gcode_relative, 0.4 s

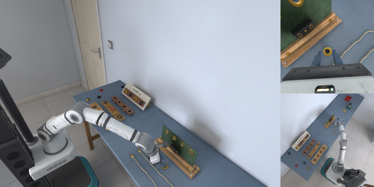R 523 -636 51, 44 -33 -83, -60 -80 0, 36. Base. Camera 80 -942 883, 53 64 -56, 78 -63 2

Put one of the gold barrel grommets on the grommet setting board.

G91 G1 X10.4 Y-8.6 Z-24.4
